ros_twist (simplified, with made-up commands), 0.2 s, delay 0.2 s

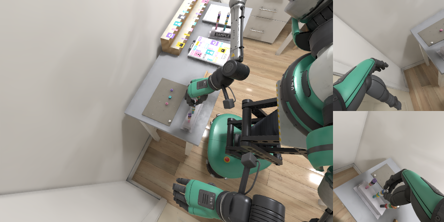R 401 33 963, 0 2 -100, 99 11 0, 3, tips 15 39 124, 24 59 125, 6 55 124, -10 43 56, -22 42 51. L 355 347 1017, 0 0 -100, -100 0 0, 96, tips 15 12 123, 21 -106 124, 4 -106 125, -13 -107 122, -28 -104 102. Base. Camera 405 320 1537, 17 -36 -92, -97 -22 -10

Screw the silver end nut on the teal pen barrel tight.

right_twist: {linear: {x: 0.000, y: 0.003, z: 0.000}, angular: {x: 0.02, y: 0.00, z: -1.03}}
right_gripper: {position: 0.000}
right_thumb: {thumb_x: 0.000, thumb_y: 0.000, thumb_z: 0.000}
right_index: {index_x: 0.000, index_y: 0.000, index_z: 0.000}
right_middle: {middle_x: 0.000, middle_y: 0.000, middle_z: 0.000}
right_ring: {ring_x: 0.000, ring_y: 0.000, ring_z: 0.000}
right_little: {little_x: 0.000, little_y: 0.000, little_z: 0.000}
left_twist: {linear: {x: 0.000, y: 0.000, z: 0.000}, angular: {x: 0.00, y: 0.00, z: 0.00}}
left_gripper: {position: 0.096}
left_thumb: {thumb_x: 0.000, thumb_y: 0.000, thumb_z: 0.000}
left_index: {index_x: 0.000, index_y: 0.000, index_z: 0.000}
left_middle: {middle_x: 0.000, middle_y: 0.000, middle_z: 0.000}
left_ring: {ring_x: 0.000, ring_y: 0.000, ring_z: 0.000}
left_little: {little_x: 0.000, little_y: 0.000, little_z: 0.000}
cmd_vel: {linear: {x: 0.000, y: 0.000}, angular: {z: 0.00}}
